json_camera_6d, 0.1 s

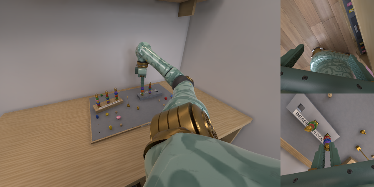R 14 -59 704, -1 85 53, -7 53 -84, 13. L -301 679 239, 0 85 53, 28 -50 82, 110. Base. Head -74 32. Camera 1285, 0 -85 -53
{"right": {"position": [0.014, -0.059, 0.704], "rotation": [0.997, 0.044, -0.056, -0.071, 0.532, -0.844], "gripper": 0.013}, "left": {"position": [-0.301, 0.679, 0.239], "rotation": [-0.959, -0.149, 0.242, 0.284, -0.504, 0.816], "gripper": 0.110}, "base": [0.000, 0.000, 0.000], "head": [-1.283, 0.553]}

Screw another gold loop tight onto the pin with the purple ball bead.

{"right": {"position": [0.014, -0.059, 0.705], "rotation": [0.877, 0.258, -0.405, -0.480, 0.468, -0.742], "gripper": 0.000}, "left": {"position": [-0.301, 0.679, 0.239], "rotation": [-0.959, -0.149, 0.242, 0.284, -0.504, 0.816], "gripper": 0.110}, "base": [0.000, 0.000, 0.000], "head": [-1.281, 0.554]}
